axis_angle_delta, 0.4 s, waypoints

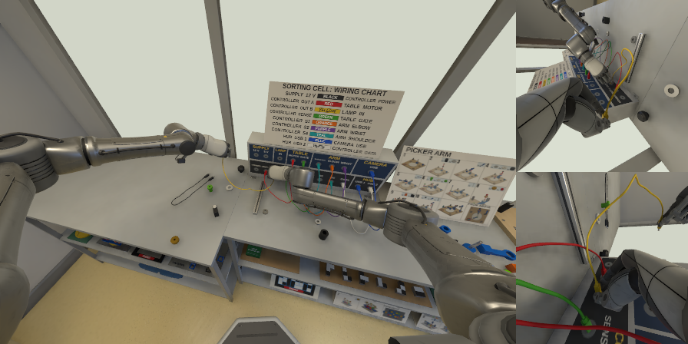R 774 -119 866, 74 -14 -66, 22 98 4, 2, tips 17 38 134, 17 64 136, 7 49 68, -11 46 60. L 767 125 1020, 74 -15 -66, 29 95 11, 0, tips 17 -41 134, 17 -61 135, 7 -49 68, -11 -47 60. Base. Camera 140 -2 1500, 72 -3 -70, -3 -100 0

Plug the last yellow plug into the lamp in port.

right position: -0.1 0.0 0.0; gripper: 0.6; thumb: 0.0 -0.4 0.1; index: -0.1 0.3 -0.1; middle: 0.0 -0.3 0.9; ring: 0.0 -0.2 0.9
left position: 0.0 0.0 0.0; thumb: 0.3 -3.1 -1.4; index: 0.7 3.2 -1.6; middle: 0.0 0.0 0.0; ring: 0.0 0.0 0.0
base: 0.0 0.0 0.0
